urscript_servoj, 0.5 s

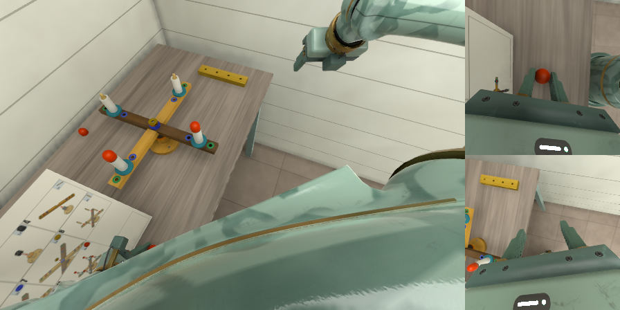R joints 79 83 -76 134 90 -98 -77, 412 -380 317, 47 -17 -86, -35 -94 -1, 68. L joints 48 63 -121 131 2 -49 -108, 199 185 32, 29 -40 -87, -81 -58 -1, 28. Torso joints 420. Base. Camera 99 -25 638, 43 -18 -89, -39 -92 0
servoj([1.3829, 1.4516, -1.3204, 2.3381, 1.5676, -1.7028, -1.3505]) # right
rq_move(96) # right
servoj([0.8438, 1.0998, -2.1050, 2.2796, 0.0431, -0.8570, -1.8936]) # left
rq_move(189) # left
set_torso([0.420])
set_base([0.000, 0.000, 0.0000])

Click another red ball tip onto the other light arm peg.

servoj([0.9447, 1.1860, -2.1172, 2.4439, 0.1871, -0.9281, -1.9724]) # left
rq_move(212) # left
